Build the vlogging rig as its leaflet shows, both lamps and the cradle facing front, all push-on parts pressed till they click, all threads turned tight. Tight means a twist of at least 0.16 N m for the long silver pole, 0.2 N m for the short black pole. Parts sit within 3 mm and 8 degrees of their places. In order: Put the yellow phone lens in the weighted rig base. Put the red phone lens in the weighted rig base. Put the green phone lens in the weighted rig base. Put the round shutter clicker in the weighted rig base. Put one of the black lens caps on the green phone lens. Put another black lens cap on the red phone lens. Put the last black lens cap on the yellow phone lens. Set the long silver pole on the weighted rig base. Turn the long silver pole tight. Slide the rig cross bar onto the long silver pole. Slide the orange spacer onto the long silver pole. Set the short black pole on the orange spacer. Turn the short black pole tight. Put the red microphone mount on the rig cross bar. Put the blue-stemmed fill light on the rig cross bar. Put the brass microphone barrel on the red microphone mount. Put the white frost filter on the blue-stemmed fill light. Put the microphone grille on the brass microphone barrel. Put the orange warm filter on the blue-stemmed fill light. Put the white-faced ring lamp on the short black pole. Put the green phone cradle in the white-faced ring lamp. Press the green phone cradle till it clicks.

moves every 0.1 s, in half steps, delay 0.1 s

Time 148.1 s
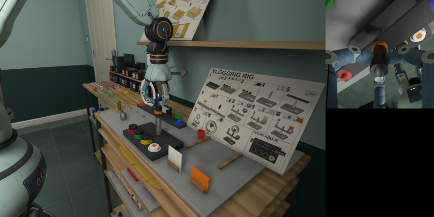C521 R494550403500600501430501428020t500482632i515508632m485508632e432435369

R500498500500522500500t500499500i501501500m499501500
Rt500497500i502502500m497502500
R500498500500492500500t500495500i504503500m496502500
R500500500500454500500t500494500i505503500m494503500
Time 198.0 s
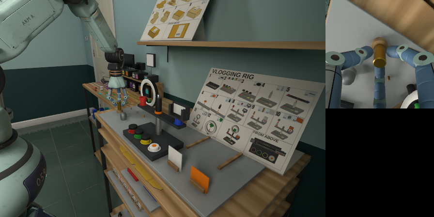C521 R438574474500600500578501562024t500480646i518510646m483510646e419454411

R500500500t500505500m504498500
Rt500505500i496498500m504498500
Rt500505500i496498500m504497500
Rt500505498i494496497m507496497
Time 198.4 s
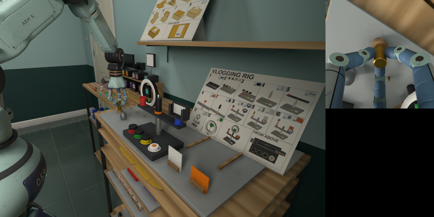C521 R438574474500600500578500562017t500485647i515509647m485509647e419454411

Rt500516491i479488487m521487486
Rt500526482i468481473m532481472
R500498500t500529479i465480469m535479468
R500482500t500528481m534480470
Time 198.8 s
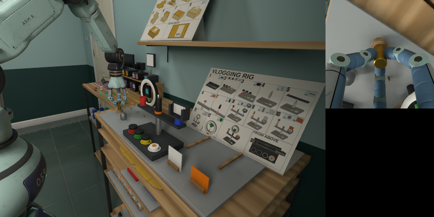C521 R438574474500600500578501562013t500487645i513508646m487508646e419454411

R500462500
R504438495t500526482i466480470
R507420487
R516412475
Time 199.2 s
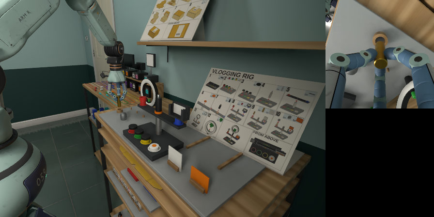C521 R438562472500600500579500562013t500487645i513508646m488508646e417448405

R525414463
R535422453
R542430443
R547444433
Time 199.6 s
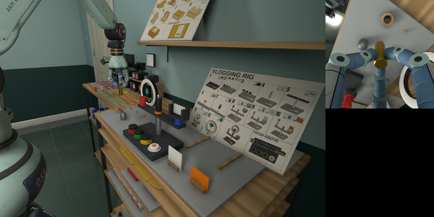C521 R446544462500600500578500562013t500487645i513508646m488508646e416438393

R551452428
R554462426
R557470423
R561478422
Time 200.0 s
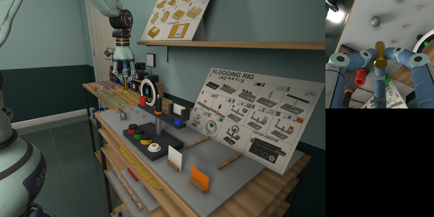C521 R457536446499600500578500562013t500487645i513508646m488508646e417432381

R561486425
R559496429
R555502440
R544506456
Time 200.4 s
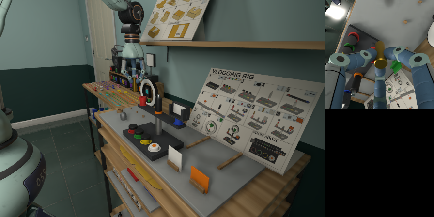C521 R470534431499600500578500562013t500487645i513508646m488508646e419430374

R534508471
R522508483
R517506489
R509504495
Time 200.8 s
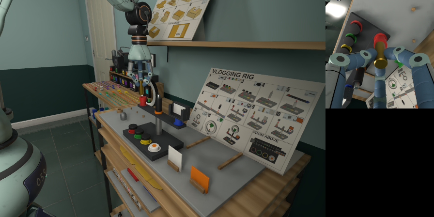C521 R476536426499600500578501562013t500487645i513508646m488508646e421431373

hold
hold
hold
R500502500
R502506499503500500500
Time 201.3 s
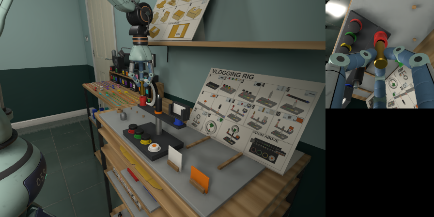C521 R476536426500600500579501562013t500487645i513508646m488508646e422431373

R503508500504500502500
R503508500503500500500
R500510500
R500510500
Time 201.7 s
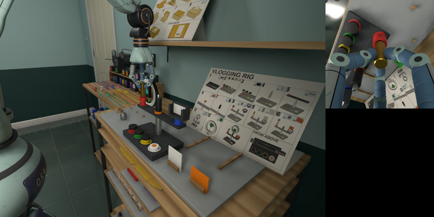C521 R477538426499600502579500562013t500487645i513508646m488508646e422431373

R500510500
R500510500
R500510500
R500512500
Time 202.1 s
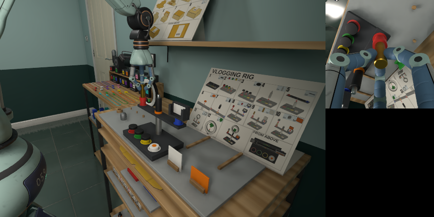C521 R477540426499600502579499562013t500487645i513508646m488508646e423432374

R500514500
R500512500
R500498500
hold
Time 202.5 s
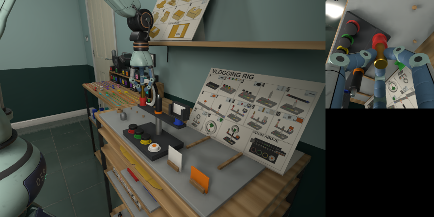C521 R477540426499600502579500562013t500487645i513508646m487508646e423432374

Rt500526483i465481469m534481470
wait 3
R500506500t500530479i461478462m538478463
R499510498t500537469i456475446m544475448
R499516498t500538468i455474444m544474446
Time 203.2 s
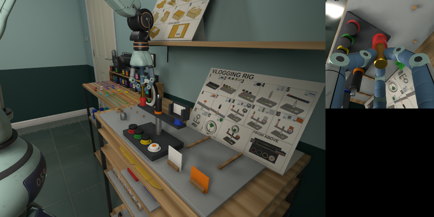C521 R477541426499600502579499562013t500487645i513508645m488508645e423432374

R500520500
R500522500m544474446
R500522500
Rt500538466i456474446
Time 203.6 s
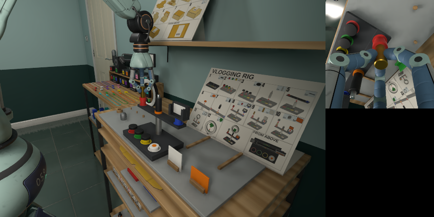C521 R476542426500600502579499562012t500488644i513508645m488508645e424432374

hold
hold
R500514500t500522486i471483478m528483478
R500508500t500500501i499500500m501500500
R500508500t500498500i501501500m499501500
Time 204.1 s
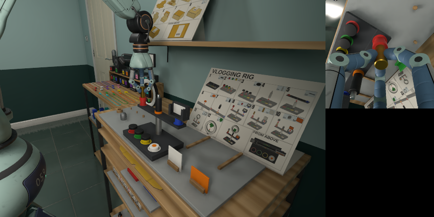C521 R476542426500600502579499562013t500487644i513508645m488508645e423432374

R500508500t500496500i503502500m497502500
Rt500494500i504502500m495503500
Rt500492501i505503501m494503501
hold
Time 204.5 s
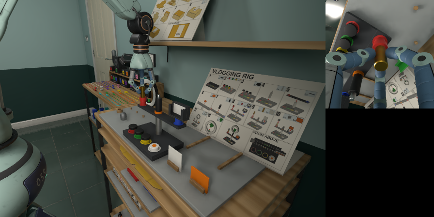C521 R476543426499600502579500562023t500482645i517510646m483510645e424433375

Rt500496501i503501501m497501501
R500496500
R500482500t500499501
R502462499t500496501i504502500m496502500
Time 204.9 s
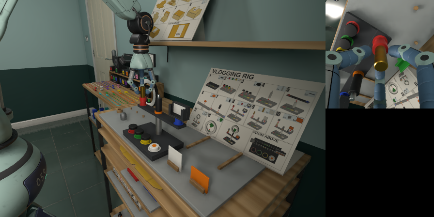C521 R476542426499600502579500562031t500477646i520512647m480512646e423432374

R501436492
R503424478t500494500i505503500m495503500
R508444445t500491500i508504500m492504500
R518476415t500495500i505503500m495502500
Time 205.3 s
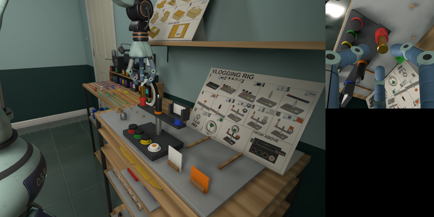C521 R477529422500600502578499562041t500471647i525514647m476514646e418428368

R524504403498502501500t500490500i509505500m491505500
R527522404t500495500i505503500m495503500
R526534406t500490500i509505500m491505500
R526540406t500496500i504503500m496503500
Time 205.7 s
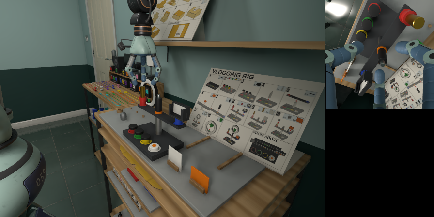C521 R482530401499600502579500561060t500462647i533519647m467519646e417426361

R529546410497502500500t500491500i508505500m492505500
R530550411t500495500i504503500m495503500
R531554416t500494500i505503500m495503500
R532558417
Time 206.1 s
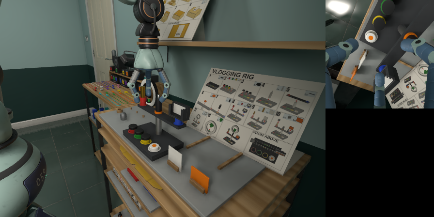C521 R488541382498600501580500561076t500454647i539523647m460523646e423428358

R534560423
R535564427
R537564436
R537560446496502498500
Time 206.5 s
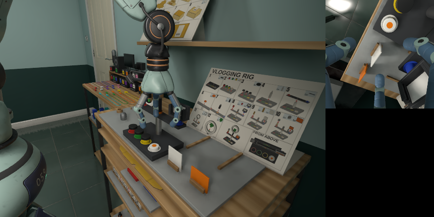C521 R496554365498600501580501561080t500452647i541524647m459524646e434434355

R532550463
R523538477499500498500
R516526488
R509518495
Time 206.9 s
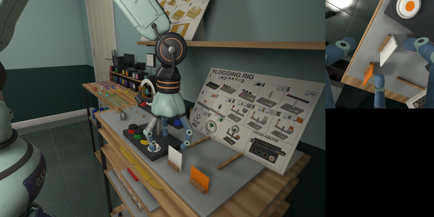C521 R502564358499600500580501560080t500451647i541524647m459524646e442439354

R506510498
hold
hold
hold
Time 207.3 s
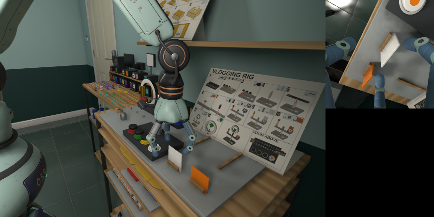C521 R503566357499600500580501560080t500451647i541524647m459524646e443440354

R498516501
R500532500
R500532500
R500522500
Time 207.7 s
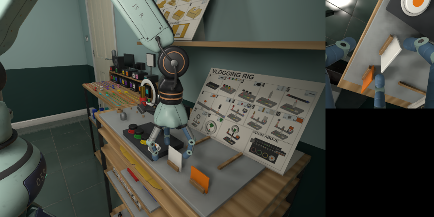C521 R503571357499600500580501560080t500451647i541524647m459524646e446442354

R498514501
hold
hold
Rt500505500i496497500m504497500
hold
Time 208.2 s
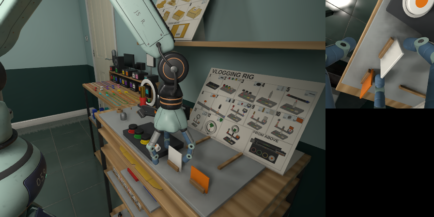C521 R503573357499600500580501560080t500452647i541524647m459524646e447443354

Rt500505500i496497500m504498500
Rt500505500i496497500m504498500
Rt500503499i496498499m504498499
Rt500506499i492496499m508496499
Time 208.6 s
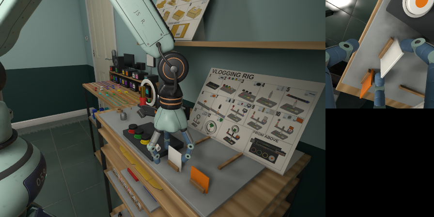C521 R503573357499600500580501560069t500458647i537521647m463521647e447443354

hold
Rt500505499i492496499m508496499
Rt500498500i498501500m502501500
Rt500497501
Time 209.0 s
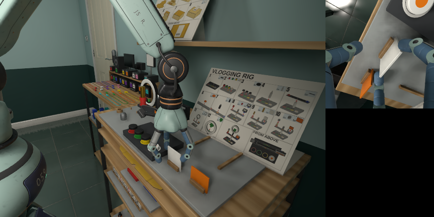C521 R503573357499600500580501560062t500463646i536518646m464518646e447443354

Ri498502500
hold
Ri497501500m503501500
R500496500i496501500m504500500
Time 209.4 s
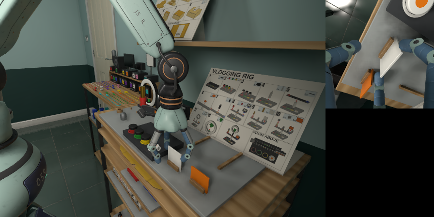C521 R503573357499600500580501560067t500460647i537520647m463520646e447443354

R500482500
R500464500m505499500
R500442500i495499499
R501422502
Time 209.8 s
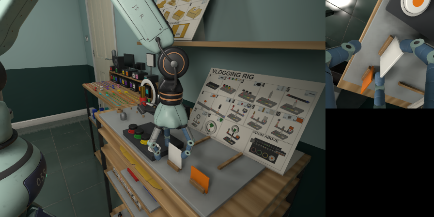C521 R503567357499600500580501560067t500460647i537522647m464521647e443439354

R502410506i494498499m505499500
R503404510
R503406518i494498499m506499499
R505406526i494498499
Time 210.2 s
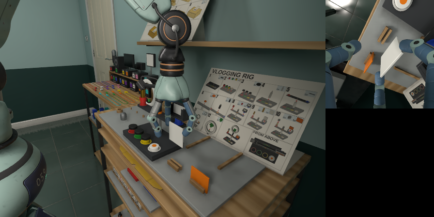C521 R503547359500600500580500560067t500460647i536521647m464521647e432432353

R505410536m507498499
R507416545i493498499
R509436551500500503500m507498499
R512454554m507499498
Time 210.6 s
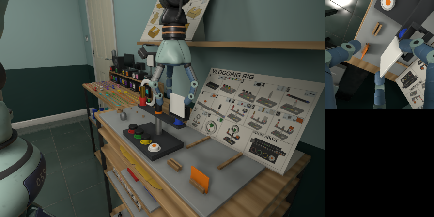C521 R505528367499600500580501560066t500460647i536520647m464520647e427430355

R510480548i492498499
R507504535
R505514519m508499499
R502518506500502500500
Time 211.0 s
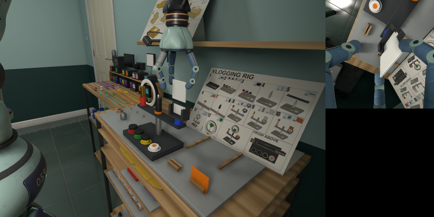C521 R507525377498600499580502560066t500460647i536520647m464520646e429431358

Ri491499499
R500504500
Ri491499498
Rm509498498
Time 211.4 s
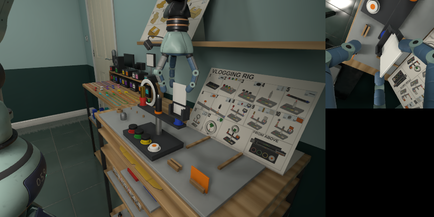C521 R507527377498600499580502559066t500460647i536520647m464520647e429431358

hold
R501504502500500503500i491499498m510498498
R501508502498502504500
R501510502497502502500i490499498
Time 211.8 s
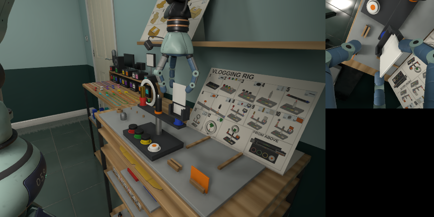C521 R507528377497600499581503559065t500460647i536520646m464520646e431432358

R500510503498502501500
R498512501
R500512500m511499499
R500510500
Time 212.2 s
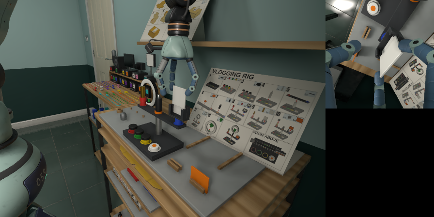C521 R507530377496600498581504558065t500460647i536520646m464520647e432433359

R500510500i489499499
R500510500m511499498
R500510500
R500510500i489499498m512498498
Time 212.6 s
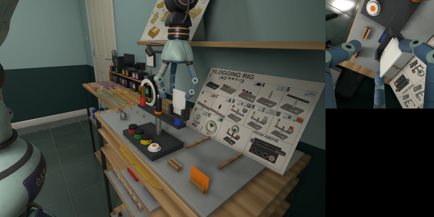C521 R507532377496600498581504558066t500460647i536520647m464520647e432433359

R500510500
R500510500i488499498
R500512500m512498497
R500512500
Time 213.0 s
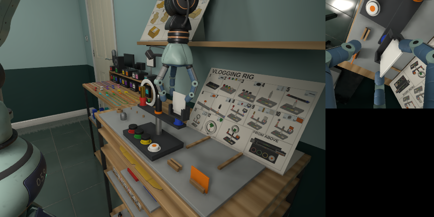C521 R507535377496600498581504558065t500460647i536520647m464520647e433434359

R500510500
R500510500i487498497
R500510500
R500510500m512498497
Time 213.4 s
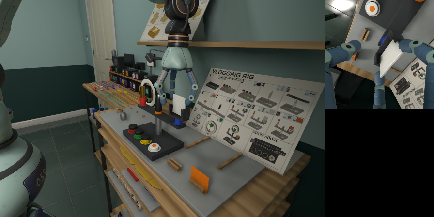C521 R507537377496600498581504558065t500460647i535520647m464520646e434434359

R500510500m513498497
hold
hold
R500502500t500498500i489500498m511500498
R499502498t500496500i491501498m510501499
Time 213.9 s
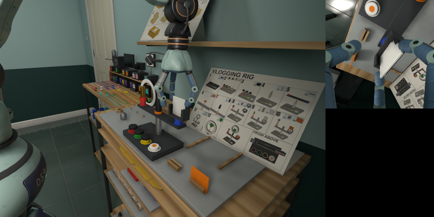C521 R507538377496600498581504558065t500460647i535520646m464520646e434435360

R496502498498500501500m509501499
R496500498t500495500i494502499m506502500
Ri495502499m505502499
R499502498t500495500i497503500m503503500
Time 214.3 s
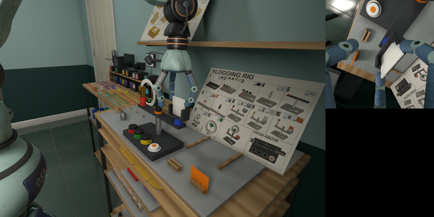C521 R506538377496600497581505558071t500454647i536523646m464523646e434434359

R499502498t500496500i500503500m500503500
R499500498i501503500m499503500
Rt500498500i502502500m498502500
Ri503502500m497501500
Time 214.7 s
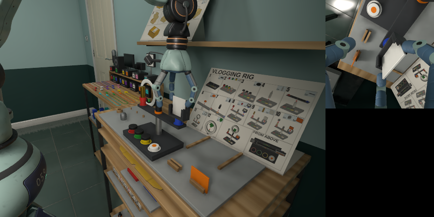C521 R506538377496600497581505558078t500451647i538526646m463526646e434434359

Ri503501500m496500500
Ri504499500m495499500
Ri504499500
hold
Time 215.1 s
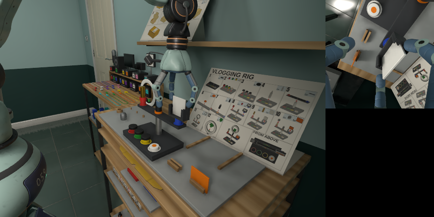C521 R506538377496600497581505558082t500450647i541525646m458525646e434434359

hold
hold
R500480500
R497458502t500506500i495496500m505497500
R486436508t500512500i490493500m510494500
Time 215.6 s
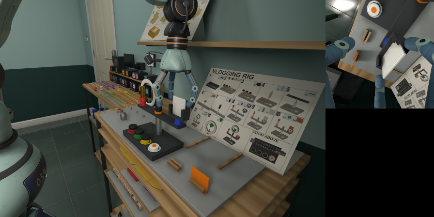C521 R506535377496600497581505558083t500450647i543525646m457525646e432433359

R472430519500498500500t500512500i490494500m510494500
R448450540t500512500i490494500m510494500
R427482556500498500500t500502500i498499500m502499500
R420504567t500505499i494497499m506496499
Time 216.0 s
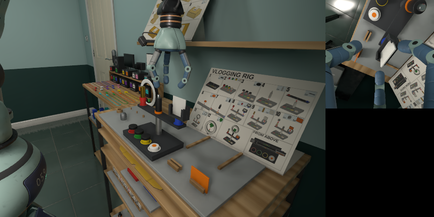C521 R497524383496600497581505559057t500464647i532518646m468519646e421428359

R423520567501498502500t500504500i496498500m504497500
R426530568503496500500t500505500
R427534566t500501500i500500501m501500500
R427540566t500504499i495497499m505497499
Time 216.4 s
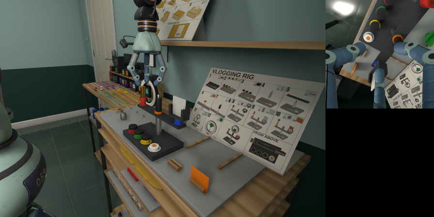C521 R480528398497600498579504561048t500468647i528516646m472516646e415425361

R430544567t500501500i500500501m500501500
R434546569503498500500t500504499i496498499m504498499
R436548567t500499501i501500501m499501501
R437552566
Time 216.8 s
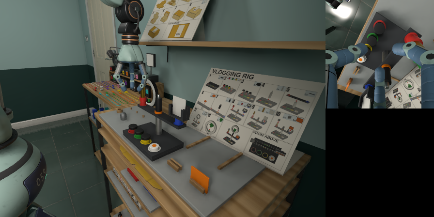C521 R465538413498600498579503562043t500471646i526515646m474515646e414426366

R441554568502500499500
R444558568t500499500m499500500
R448560570503498500500
R454564571
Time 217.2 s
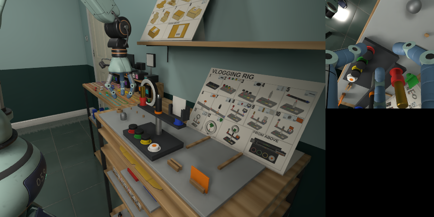C521 R452550428498600498579503562046t500469647i527515647m473516647e417430377

R461566571503500500500
R476566567
R489562561503500498500
R504550548
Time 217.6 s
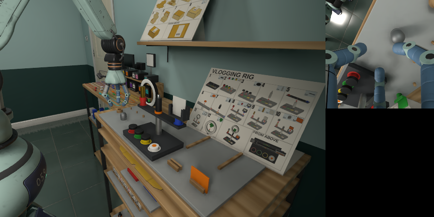C521 R445564443499600499578502562046t500469647i527515647m473515646e420439392

R513536530
R518522517
R517514509
hold
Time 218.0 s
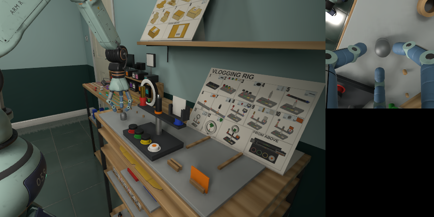C521 R448572449499600500578501562046t500469647i527515647m473515646e423444397

R503502500
hold
hold
R500514500
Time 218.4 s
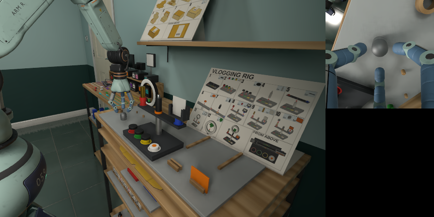C521 R448572449500600500578500562046t500469647i527515647m473515646e424444397

R500528500
R500532500
R500530500t500505500i495497500m504498500
R500524500
